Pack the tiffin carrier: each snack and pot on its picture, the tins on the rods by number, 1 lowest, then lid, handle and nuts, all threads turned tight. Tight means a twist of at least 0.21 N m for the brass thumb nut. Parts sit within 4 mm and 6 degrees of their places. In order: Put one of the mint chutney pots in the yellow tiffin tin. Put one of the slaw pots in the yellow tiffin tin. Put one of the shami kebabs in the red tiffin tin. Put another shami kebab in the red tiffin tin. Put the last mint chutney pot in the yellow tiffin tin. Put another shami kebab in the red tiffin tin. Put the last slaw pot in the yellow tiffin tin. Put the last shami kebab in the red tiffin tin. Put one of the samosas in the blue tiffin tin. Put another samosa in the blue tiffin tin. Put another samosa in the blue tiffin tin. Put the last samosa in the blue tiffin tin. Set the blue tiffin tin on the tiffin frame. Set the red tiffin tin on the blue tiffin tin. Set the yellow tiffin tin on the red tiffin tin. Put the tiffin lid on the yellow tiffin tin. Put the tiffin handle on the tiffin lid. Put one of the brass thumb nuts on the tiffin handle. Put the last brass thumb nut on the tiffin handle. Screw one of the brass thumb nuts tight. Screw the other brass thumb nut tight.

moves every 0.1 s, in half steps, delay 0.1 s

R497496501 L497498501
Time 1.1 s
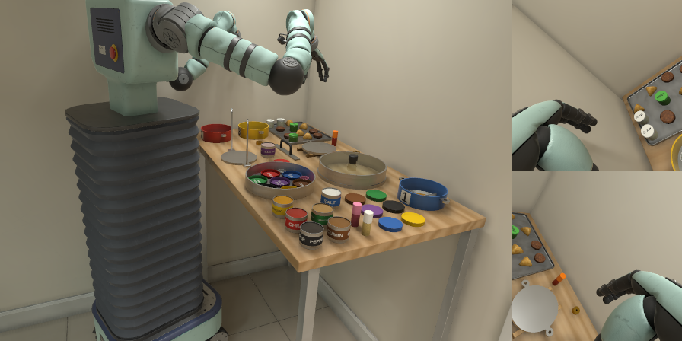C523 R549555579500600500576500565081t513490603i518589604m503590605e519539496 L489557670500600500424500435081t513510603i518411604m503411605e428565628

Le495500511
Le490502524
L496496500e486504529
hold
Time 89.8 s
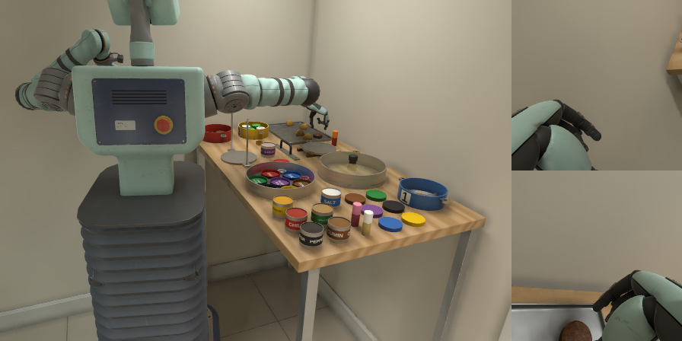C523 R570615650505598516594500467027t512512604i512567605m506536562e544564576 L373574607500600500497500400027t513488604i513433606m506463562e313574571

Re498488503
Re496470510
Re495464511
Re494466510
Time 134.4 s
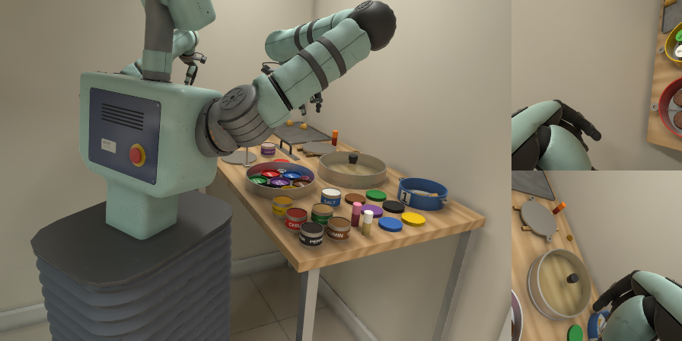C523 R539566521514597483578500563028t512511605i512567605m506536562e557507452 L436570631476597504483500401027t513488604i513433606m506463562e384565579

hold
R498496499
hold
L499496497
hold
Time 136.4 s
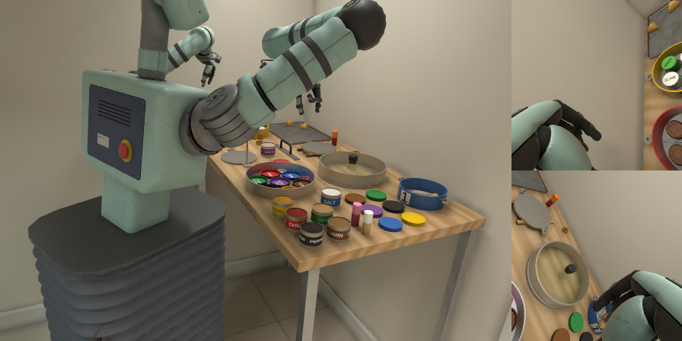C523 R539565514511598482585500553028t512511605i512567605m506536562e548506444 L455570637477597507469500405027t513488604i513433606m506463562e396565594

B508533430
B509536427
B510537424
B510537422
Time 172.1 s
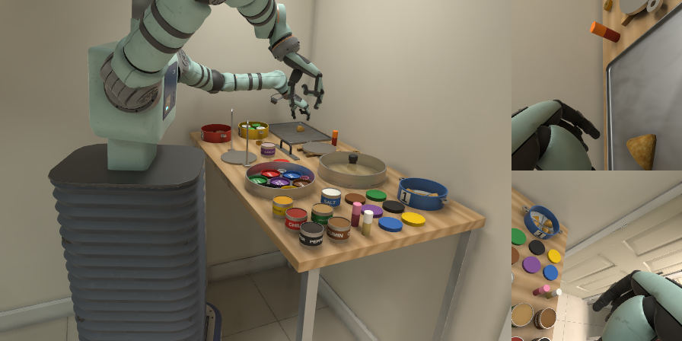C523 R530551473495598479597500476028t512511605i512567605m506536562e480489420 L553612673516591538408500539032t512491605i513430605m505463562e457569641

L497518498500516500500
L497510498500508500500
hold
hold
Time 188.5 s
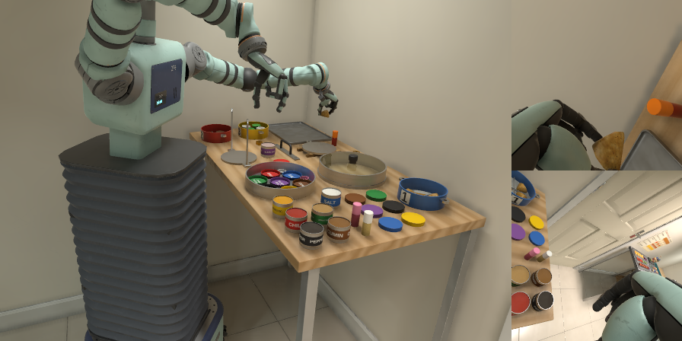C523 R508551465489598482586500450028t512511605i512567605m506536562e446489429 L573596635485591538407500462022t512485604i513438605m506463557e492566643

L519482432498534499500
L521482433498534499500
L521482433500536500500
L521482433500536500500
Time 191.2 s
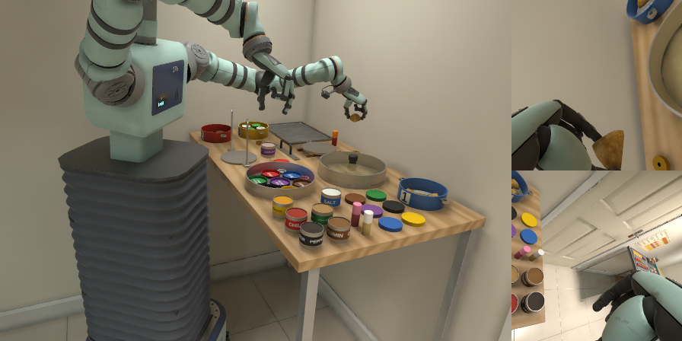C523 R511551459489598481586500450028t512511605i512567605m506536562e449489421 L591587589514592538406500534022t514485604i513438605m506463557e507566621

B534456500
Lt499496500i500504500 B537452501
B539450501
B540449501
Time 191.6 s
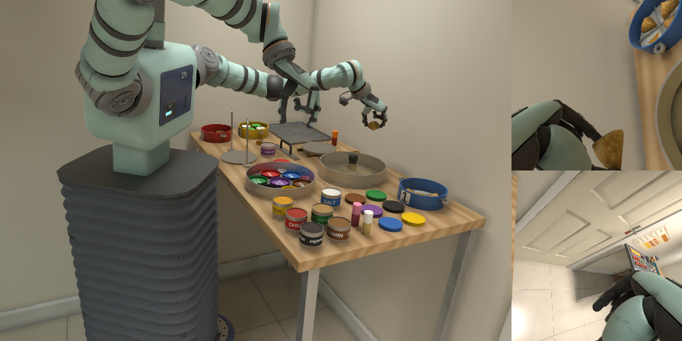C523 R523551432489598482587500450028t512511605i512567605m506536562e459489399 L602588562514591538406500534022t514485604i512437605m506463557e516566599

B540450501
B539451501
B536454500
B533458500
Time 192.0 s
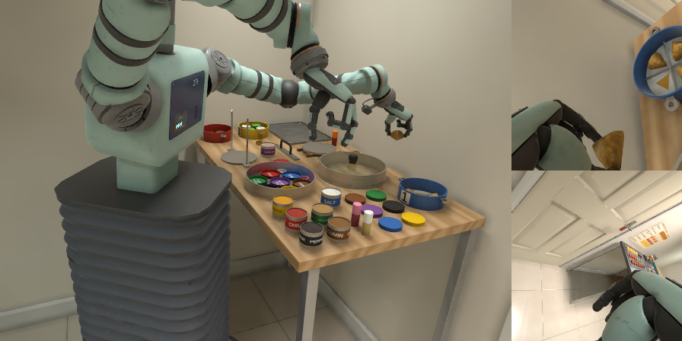C523 R535552406489598482587501450028t512511605i512567605m506536562e471489373 L614588537513591538406500534022t513485605i512437605m506463557e527566574

B528465500
B522472501
B516479501
B510487500
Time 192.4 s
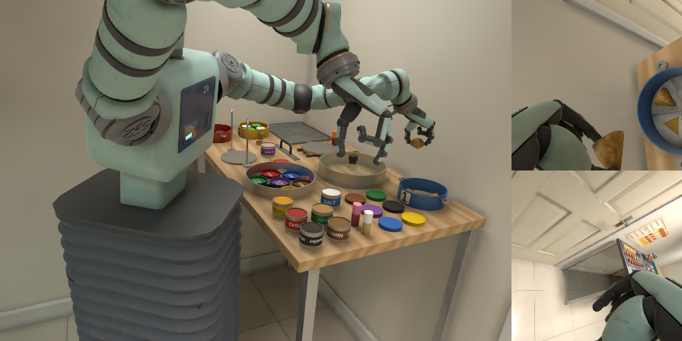C523 R542552388489598482587501450028t512511605i512567605m506536562e479489354 L621587519513591539406499534022t513485605i512437605m506463557e535565555

hold
hold
L497500505t499496499i501505499 B500500500
L502510501
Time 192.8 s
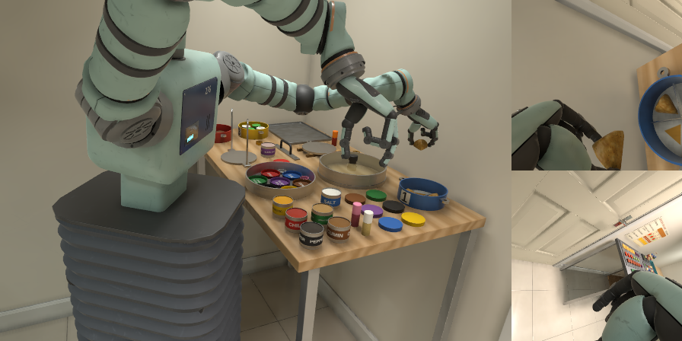C523 R543551387489598482587500450028t512511605i512567605m506536562e481489350 L622587518514591538406500534022t513485605i512437605m506463557e537565552

L509526494
L514550490500502500500
L514568492500504500500
L514572497
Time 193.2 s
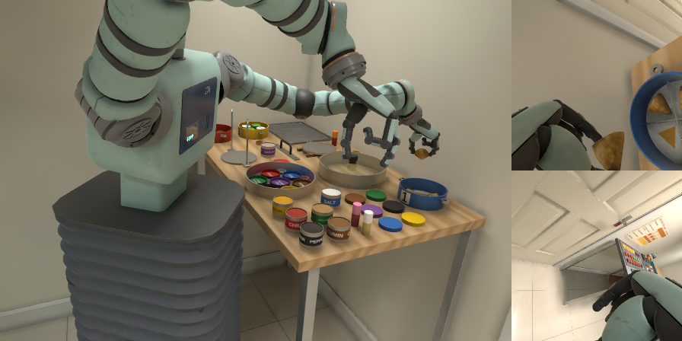C523 R543552387489598482587501450028t512511605i512567605m506536562e481489350 L625597517513591538406499535022t512485604i513438605m506463557e537568550

L514568497499504497500
L509552496
L506530499
L501512498i500504500
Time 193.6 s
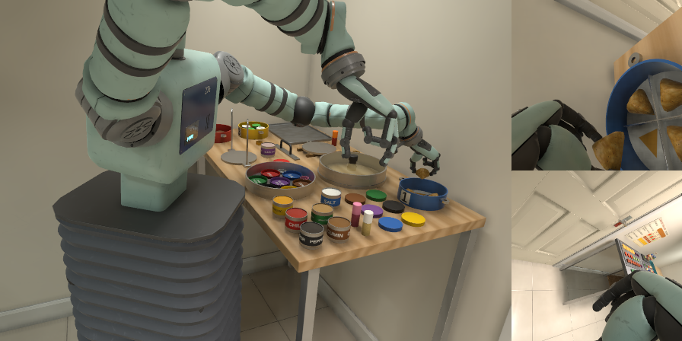C523 R543551387489598482587500450028t512511605i512567605m506536562e481489350 L628610516515591538407500537022t512485604i513438605m506463557e536574546

hold
hold
hold
L499512497
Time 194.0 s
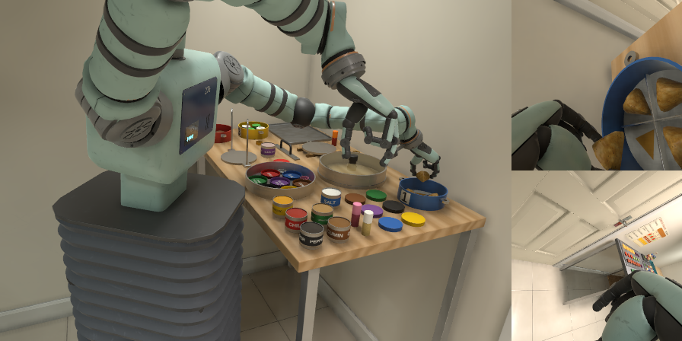C523 R543551387489598482587500450028t512511605i512567605m506536562e481489350 L628612516515591538407500537022t512485604i512438606m506463557e536575546

L501530494
L500540496500498500500
L498542496
L497532498
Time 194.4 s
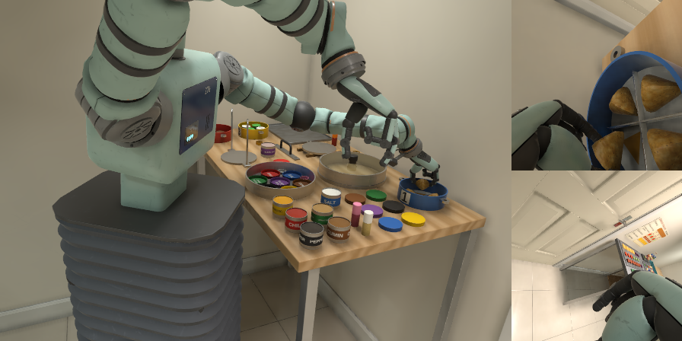C523 R543551387489598482587500450028t512511605i512567605m506536562e481489350 L629619516515591538407500536022t512485604i512438606m506463557e536577544

L497520501
L497508501
hold
hold
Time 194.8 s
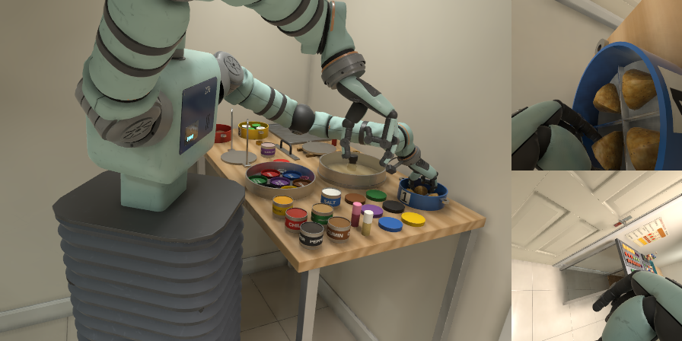C523 R543551387489598482587500450028t512511605i512567605m506536562e481489350 L628624516515591538407500536022t512485604i512438606m506463557e535579542

Lt500496500i500503500
Lt500499500i500501500
Lt500501500i500499500
Lt500502500i500499500
Lt500502500i500498500
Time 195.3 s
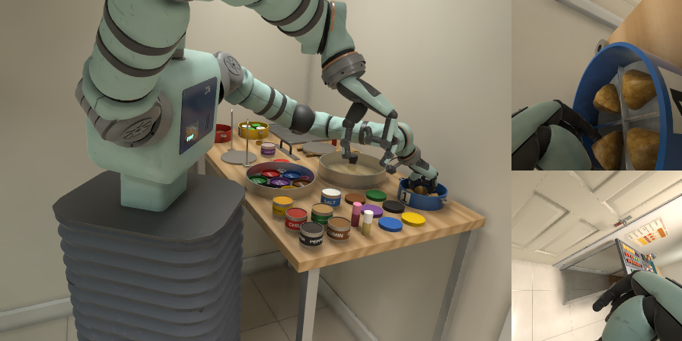C523 R543551387489598482587500450028t512511605i512567605m506536562e481489350 L628624515515591538407500536023t512486604i512436606m506463557e535579542

Lt500503500i500498500
Lt500503500i500495500m500500501
Lt500502500i500497500m500500503
Lm500500504
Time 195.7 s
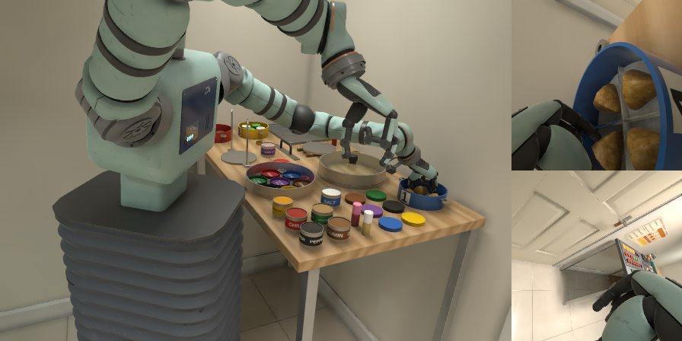C523 R543551387489598482587500450028t512511605i512567605m506536562e481489350 L628624515515591538407500536028t512489604i512433606m506463558e535579542

hold
L497494501m500500502
L497478501
L498460499m500500501
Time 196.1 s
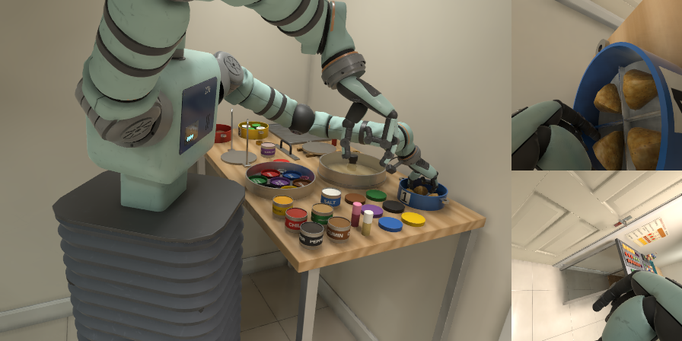C523 R543551387489598482587500450028t512511605i512567605m506536562e481489350 L628623516515591538407500536029t512489604i512432606m506463561e535579543

L497440498
L493430496497496501500
L488444493492488497500
L482464487489480495500
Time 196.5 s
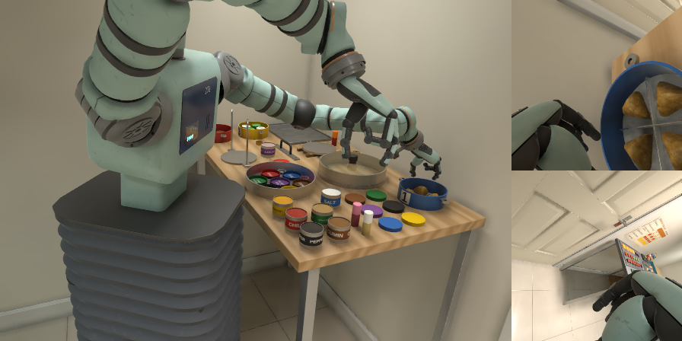C523 R543551387489598482587500450028t512511605i512567605m506536562e481489350 L628611515514592536406501534029t512489604i512432606m506463562e536575544

L476478482485474493500
L473484479482472491500
L472486477483470489500
L471488479483470489500
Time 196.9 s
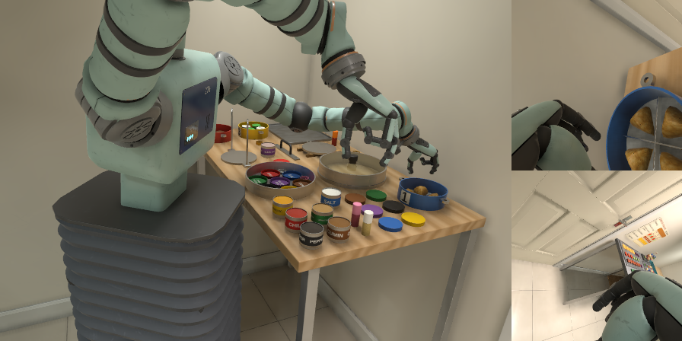C523 R543551387489598482587500450028t512511605i512567605m506536562e481489350 L623606510514595528401510514029t512489604i512432606m506463562e535578545

L472492477484472488500e488522493
L472494477485472486500
L470496476485472486500
L470498476486472484500
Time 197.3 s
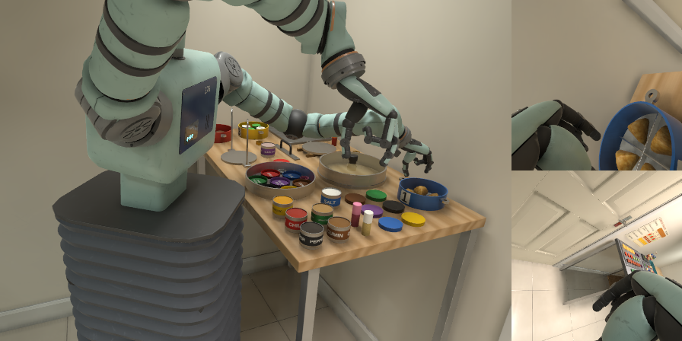C523 R543551387489598482587500450028t512511605i512567605m506536562e481489350 L617605505518596519403520490029t512489604i512432606m506463562e532583543

L470500476487472483500
L472504477489474484500
L474512481491478485500
L479522484494482487500
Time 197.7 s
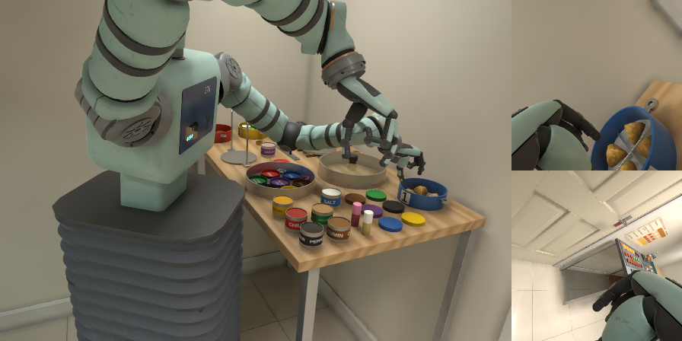C523 R543551387489598482587500450028t512511605i512567605m506536562e481489350 L611607500527595515410530468029t512489604i512432606m506463562e528592538

L488530490497488493500
L493530496499494497500
L496516500
hold
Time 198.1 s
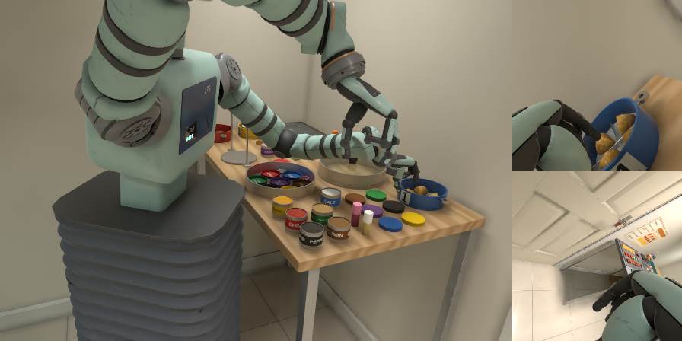C523 R543551387489598482587500450028t512511605i512567605m506536562e481489350 L609613498531594515415534461029t512489604i512432606m506463562e524596535

L498498499
hold
Le506490509
Le520472524
Le530452535
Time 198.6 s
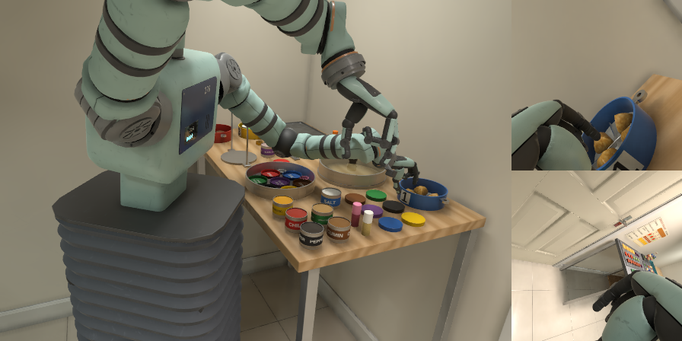C523 R543551387489598482587500450028t512511605i512567605m506536562e481489350 L609613498531594515414534461029t512489604i512432606m506463562e525596535

Le535440538
L498494499e535434534
Le533434526
L497496501e524450518
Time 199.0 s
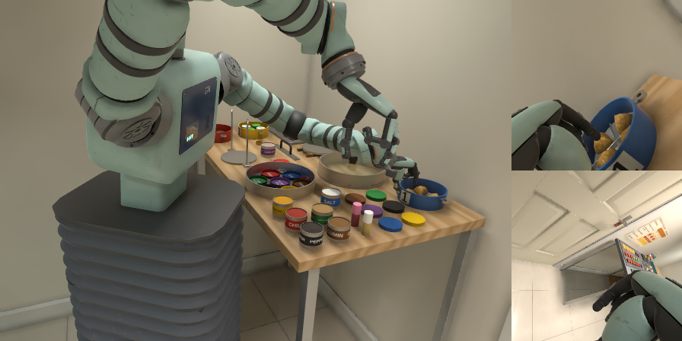C523 R543551387489598482587500450028t512511605i512567605m506536562e481489350 L609613498531594515415534461029t512489604i512432606m506463562e531584543

Le512476507
hold
hold
hold
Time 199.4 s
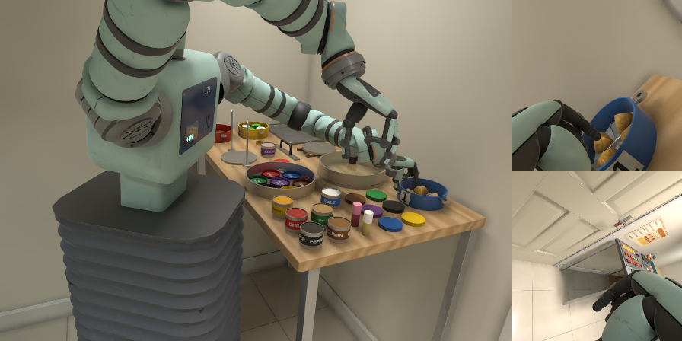C523 R543551387489598482587500450028t512511605i512567605m506536562e481489350 L609613498531594515415534461029t512489604i512432606m506463562e535577546

L497488501
L497478501
L498476499
L498478499
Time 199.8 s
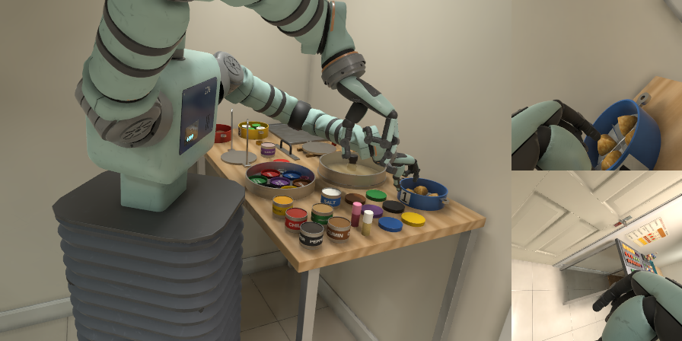C523 R543551387489598482587500450028t512511605i512567605m506536562e481489350 L609611498531594515414534461029t512489604i512432606m506463562e535577546

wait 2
L498496499
hold
L497496501
Lt500502500i501497500m499500504
Lt500509501i503490501m499496520
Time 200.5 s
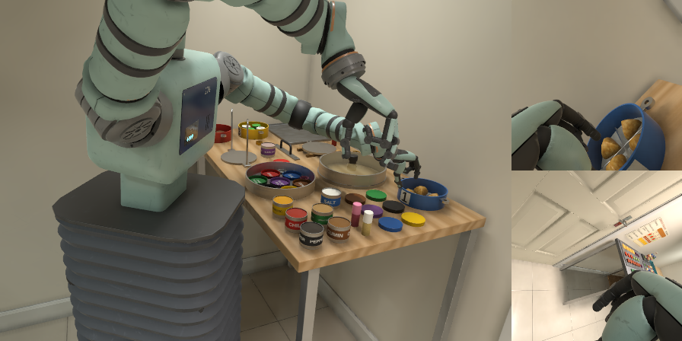C523 R543551387489598482587500450028t512511605i512567605m506536562e481489350 L609609498531594515414534461029t512489604i512432606m506463562e535576546

Lt500516500i504484500m499476537
Lt501518499i506485499m499456537
Lt501513498i505489498m500456523
Li504494498m502467506
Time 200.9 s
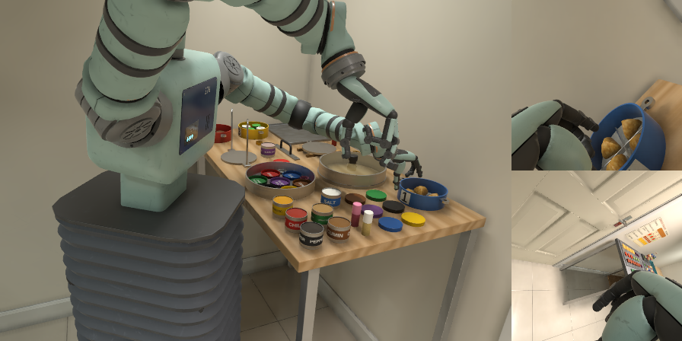C523 R543551387489598482587500450028t512511605i512567605m506536562e481489350 L609609498531594515414534461060t512503605i516417606m503444598e535576546

Lt500503499m502484500
hold
hold
Lm500499500
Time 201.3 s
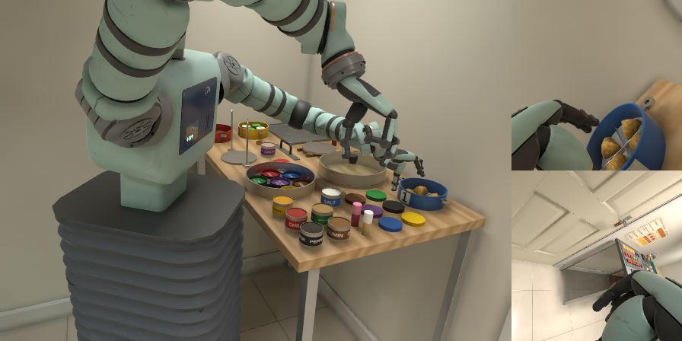C523 R543551387489598482587500450028t512511605i512567605m506536562e481489350 L609609498531594515414534461081t513510603i520414605m506411605e535576546

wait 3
Lt500496501i500499500m500502500
Lt500489501i500505500m500507500
Lt500484501i500510500m500513500
Lt500486500i500510499m500512500
Lt500488500i500510499m500512500
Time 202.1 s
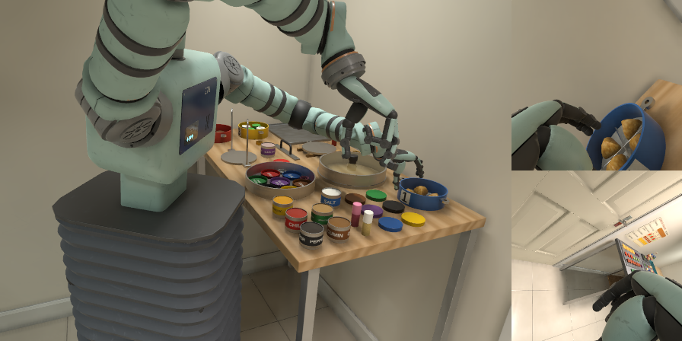C523 R543551387489598482587500450028t512511605i512567605m506536562e481489350 L609609498531594515414534461064t513498605i520422606m505420605e535576546

Lt500487500i500511500m500512500
Lt500486500i500513500m500512500
Lt500488500i500512500m500512500
Lt500490500i500512500m500512500
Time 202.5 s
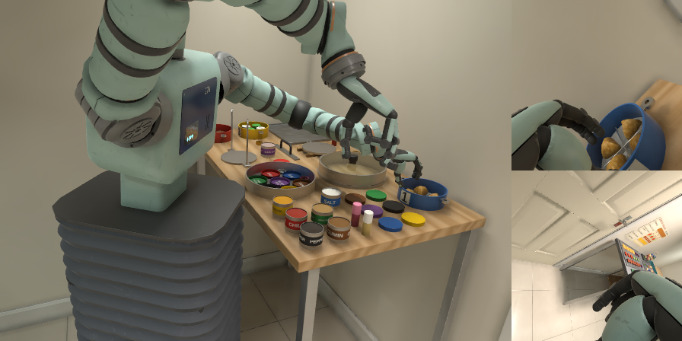C523 R543551387489598482587500450028t512511605i512567605m506536562e481489350 L609609498531594515414534461035t513483605i520436605m505434605e535576546

Lt500492500i500511500m500512500
Lt500499500i500501500m500501500
Li500501500m500501500
Lt500498500i500503500m500503500
